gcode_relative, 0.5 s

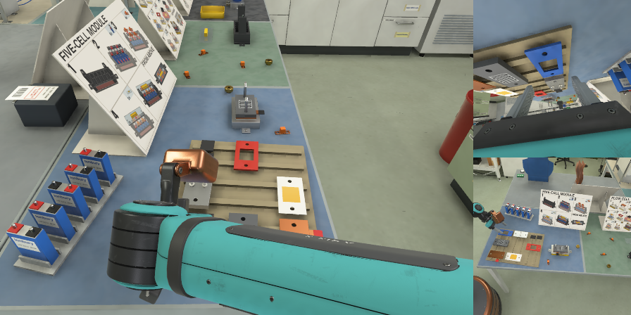R 453 -437 72, -13 -68 -72, 98 -19 0, 74. Base. Camera 424 -61 541, -12 -75 -65, -99 14 2

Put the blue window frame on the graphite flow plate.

G91 G1 X-0.3 Y-4.9 Z-31.7
